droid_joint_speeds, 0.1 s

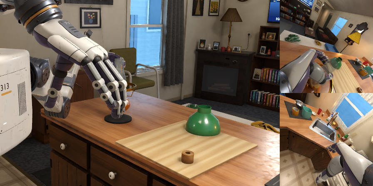R joints 2 124 27 110 112 -69 34, 459 -335 1293, 0 0 -100, 100 0 0, 96, tips 15 -12 123, 21 106 124, 4 106 125, -13 107 122, -28 104 102. L joints -8 48 93 91 81 -99 35, 266 690 1178, 74 -55 -39, -59 -81 1, 36, tips 16 -19 124, 25 -70 125, 7 -70 125, -10 -43 56, -22 -42 51. Torso joints 720. Base. Camera 636 -831 1449, -17 95 -25, 98 18 3

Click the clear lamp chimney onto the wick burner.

[-0.03, 0.03, 0.02, 0.00, 0.01, 0.01, 0.02, 0.00, 0.000, 0.000, 0.000, 0.000, 0.000, 0.000, 0.000, 0.000, 0.000, 0.000, 0.000, 0.000, 0.000, 0.000, 0.000, 0.01, -0.07, -0.03, -0.04, -0.02, 0.04, -0.10, 0.78, 0.000, 0.000, 0.000, 0.000, 0.000, 0.000, 0.000, 0.000, 0.000, 0.000, 0.000, 0.000, 0.000, 0.000, 0.000, 0.000, 0.000, 0.000, 0.00]
